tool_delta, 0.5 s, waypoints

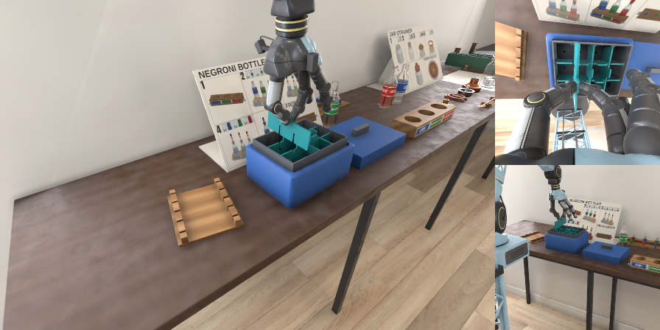R 92 249 569, 6 99 13, 80 -12 59, 0, tips 0 -11 175, 30 95 176, 0 9 178, -30 95 176. Camera 452, -2 56 83, 100 3 0

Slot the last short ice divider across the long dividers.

R498497512500500500500t500524487i500501500m500462476r500500500
